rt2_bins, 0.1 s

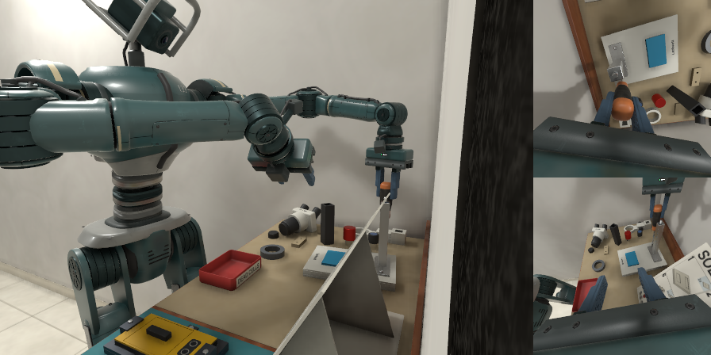R 438 89 294, -19 79 -59, 97 24 1, 54. L 528 399 213, 0 0 -100, -98 20 0, 29. Base. Camera 793 -459 418, -61 77 -18, 79 62 -2

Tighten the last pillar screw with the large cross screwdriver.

0 128 128 128 128 128 128 129 128 128 128 128 128 169 252 128 128 128
